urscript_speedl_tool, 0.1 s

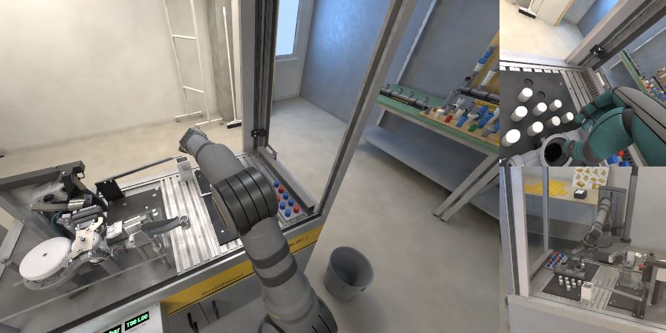R -106 499 571, 0 100 1, 57 -1 82, 25, tips 12 20 104, 18 58 105, 3 59 105. Base. Camera 619, 0 65 76, 100 0 0

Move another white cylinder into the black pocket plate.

speedl(in_tool([-0.187, -0.105, 0.058, 0.00, 0.00, 0.00]), a=5)
rq_move(173)
set_thumb([0.000, 0.000, 0.000])
set_index([0.000, 0.000, 0.000])
set_middle([0.000, 0.000, 0.000])
set_base([0.000, 0.000, 0.00])
